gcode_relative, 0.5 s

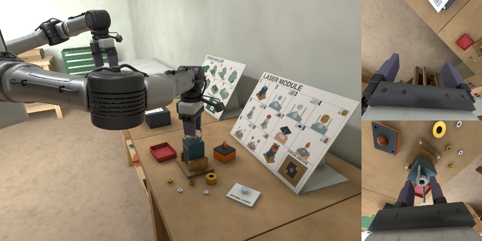R 432 -531 151, 0 0 -100, -97 -26 0, 37. L 441 -81 330, 0 0 -100, 0 -100 0, 94. Base. Camera -128 -963 495, 69 60 -40, 63 -77 -6

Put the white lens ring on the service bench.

T1 G91 G1 X-0.2 Y0.1 Z-14.5
